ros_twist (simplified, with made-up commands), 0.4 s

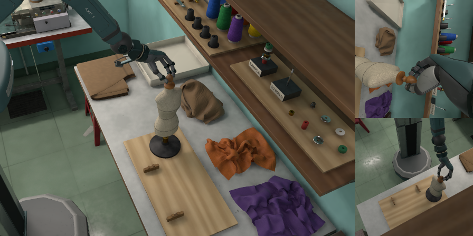R 696 3 424, 47 -50 -73, 71 71 -3, 22, tips 15 27 124, 24 64 125, 7 65 125. Camera 410 -994 1317, 22 65 -73, 97 -25 7

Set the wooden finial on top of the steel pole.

twist: {linear: {x: -0.001, y: 0.000, z: -0.004}, angular: {x: 0.00, y: 0.00, z: 0.00}}
gripper: {position: 0.029}
thumb: {thumb_x: -0.002, thumb_y: -0.041, thumb_z: 0.007}
index: {index_x: 0.003, index_y: 0.025, index_z: 0.004}
middle: {middle_x: 0.001, middle_y: 0.025, middle_z: 0.005}
